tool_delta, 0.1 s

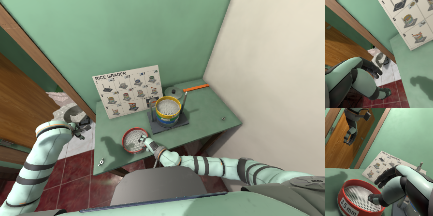R -106 576 201, -60 76 25, -40 -56 73, 26, tips 13 20 104, 18 58 105, 4 58 105. L -399 505 224, 0 100 0, 68 0 -73, 36, tips 13 -15 105, 17 -63 105, 4 -64 105. Base. Head -5 49. Camera 671, 0 79 61, 100 -1 0

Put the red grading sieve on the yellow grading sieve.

R506484520502504494501t500500500i500500500m500500500 L500500500500500500499t500500499m500500500 B500500500
